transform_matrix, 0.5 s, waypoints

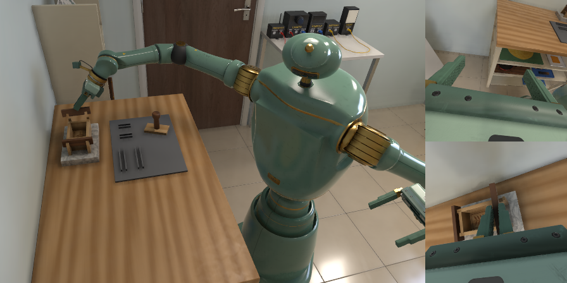R 606 -642 999, 63 -16 -76, -44 -88 -18, 11. L 254 410 1063, 76 -44 -48, -51 -86 -2, 110. Base. Camera 978 508 1728, -55 -57 -62, -75 66 6
right matrix: 0.640 -0.438 0.632 0.606 -0.442 -0.882 -0.163 -0.642 0.628 -0.175 -0.758 0.999; gripper: 0.011
left matrix: 0.402 -0.513 0.758 0.254 -0.260 -0.858 -0.443 0.410 0.878 -0.019 -0.478 1.063; gripper: 0.110
base: 0.000 0.000 0.000

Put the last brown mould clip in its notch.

right matrix: 0.641 -0.437 0.631 0.606 -0.443 -0.882 -0.161 -0.641 0.627 -0.176 -0.759 0.990; gripper: 0.000
left matrix: 0.402 -0.513 0.758 0.254 -0.260 -0.858 -0.443 0.410 0.878 -0.019 -0.478 1.062
